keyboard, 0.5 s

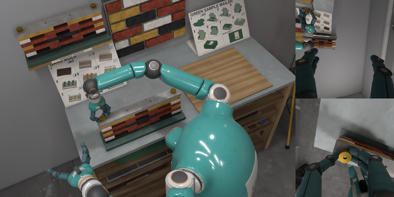R -359 1203 923, -1 100 0, 69 0 72, 25, tips 0 -22 146, 12 19 146, -12 22 146. L -396 960 551, -62 24 74, -77 0 -64, 126, tips 0 75 145, 12 -74 147, -12 -74 147. Base. Camera 1421, -8 76 65, 99 10 0

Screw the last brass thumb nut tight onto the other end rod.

R> d2 q63 z12 thumb 0 -7 0 index 0 5 0 middle 0 3 0
